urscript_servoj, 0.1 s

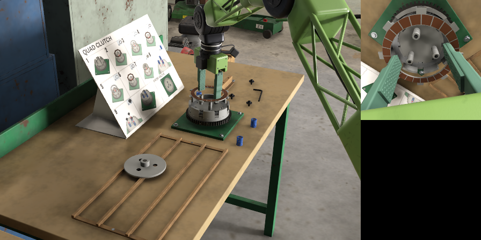R joints 16 51 68 0 60 76, 1013 -274 106, 1 0 -100, -100 4 -1, 71. Torso joints 578. Base. Camera -67 646 765, 71 -53 -47, -60 -80 1
servoj([0.2803, 0.8947, 1.1914, 0.0013, 1.0506, 1.3280])
rq_move(81)
set_torso([0.578])
set_base([0.000, 0.000, 0.0000])

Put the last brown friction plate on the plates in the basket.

servoj([0.2803, 0.9077, 1.2055, 0.0015, 1.0234, 1.3278])
rq_move(74)
